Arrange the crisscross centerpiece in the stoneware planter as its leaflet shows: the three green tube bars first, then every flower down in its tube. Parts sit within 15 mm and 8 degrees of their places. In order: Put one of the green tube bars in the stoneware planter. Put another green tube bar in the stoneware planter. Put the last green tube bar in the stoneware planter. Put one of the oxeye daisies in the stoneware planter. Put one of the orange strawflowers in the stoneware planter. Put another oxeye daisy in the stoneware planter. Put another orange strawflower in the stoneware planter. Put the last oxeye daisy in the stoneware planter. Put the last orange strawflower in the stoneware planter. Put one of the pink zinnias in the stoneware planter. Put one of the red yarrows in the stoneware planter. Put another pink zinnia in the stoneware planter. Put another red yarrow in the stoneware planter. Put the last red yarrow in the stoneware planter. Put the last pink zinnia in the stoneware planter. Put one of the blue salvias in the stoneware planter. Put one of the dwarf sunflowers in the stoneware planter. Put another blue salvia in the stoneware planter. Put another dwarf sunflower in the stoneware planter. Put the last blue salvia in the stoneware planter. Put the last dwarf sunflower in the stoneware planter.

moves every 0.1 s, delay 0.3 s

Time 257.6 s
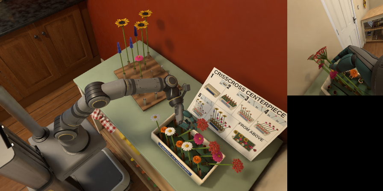C555 R549688344582537457450512414000t513532604i514547606m506537558e450657363

R499499500
hold
hold
R500500500
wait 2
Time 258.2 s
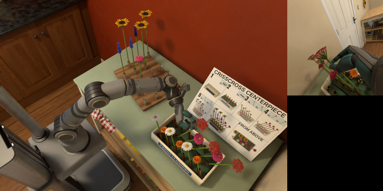C555 R549688344582537457450512414000t513532604i514547606m506537558e450657363

R500502501501500501500
R500504501503501501500
R499507502505501501500
R499509502505501501500
R498512503
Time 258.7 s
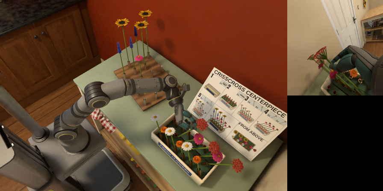C555 R549688344582537457450512414000t513532604i514547606m506537558e450657363

R497514504
R496516505
R495517506
R495519506
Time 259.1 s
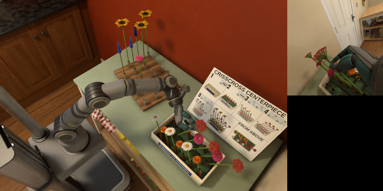C555 R548691345582540458449515415000t513532604i514547606m506537558e450657363

R495521506
R495522506
R495520505
R496515504t502503499
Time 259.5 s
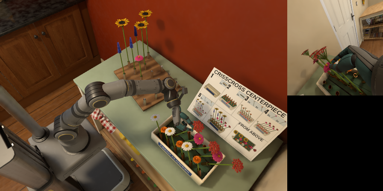C555 R547697347582540458449515415000t513532604i514547606m506537558e450657363

hold
hold
hold
hold
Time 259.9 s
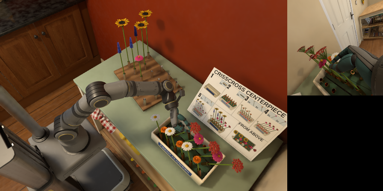C555 R545703348582540458449515415000t513532604i514547606m506537558e451658364

Ri500497499
Rt500501500i500499500
Rt500499500i500501500
Rt500498500i500501500
Rt500498500i500502500
Rt500497500i500503500
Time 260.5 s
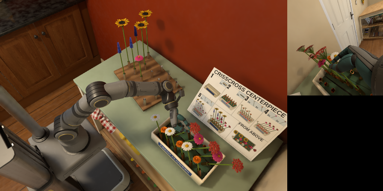C555 R545703349582540458449515415000t513531604i514547606m506537558e451658364

Rt500495500i499506500m500500501
Rt500497500m500500502
Rt500498500
Rt500499500m500500502
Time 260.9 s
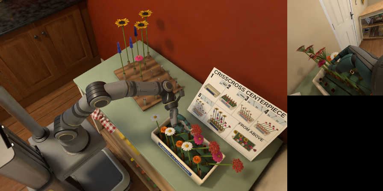C555 R545703349582540458449515415002t513528604i514550606m506537558e451658364

R499499501i500500499m500500502
R493497504
R485493508t500497500i500502499m500500502
R476490513i500503500
R470488517
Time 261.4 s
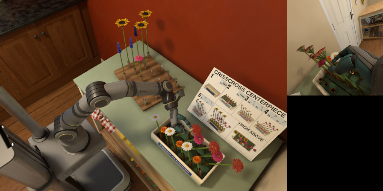C555 R545703349582540458449515415007t513526604i513554605m506537561e451658364

R469490522500498499500
R469493528499494498500
R467497539498489496500
R464501550497484495500
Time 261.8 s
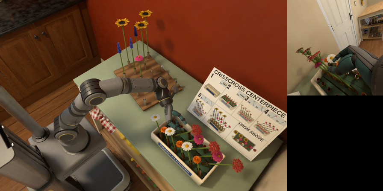C555 R538700353582540459449515415011t513523604i513556605m506537562e446654365

R461502558496481494500
R460504561495479493500
R461504562495478493500
R461505563495478493500
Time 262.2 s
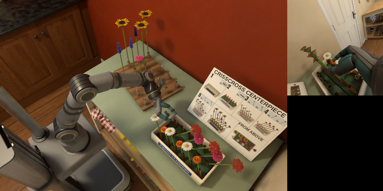C555 R527699365588535468461515409011t513523604i513556605m506537562e438649366

R462505563495478493500
R462506563495477493500
R462506563496477492500
R462507563496477492500
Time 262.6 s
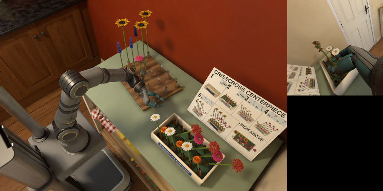C555 R515700386596527489485512402011t513523604i513556605m506537562e430646368

R462508563496477492500
R463509563495477493500
R463509563495476493500
R464509563495476492500
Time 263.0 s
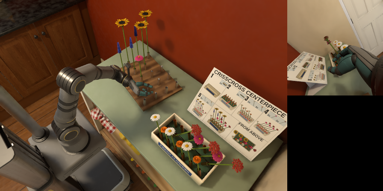C555 R503702407598518512510508401011t513523604i513556605m506537562e427646372

R464510563495476492500
R466510562495476492500
R469510560495475492500
R474509555495476492500e504514520
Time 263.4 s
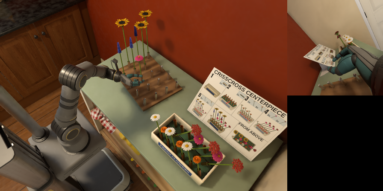C555 R491705427593512535536500407011t513523604i513556605m506537562e426648378

R483507544496479493500
R492505531497484495500
R498503517498490497500
hold
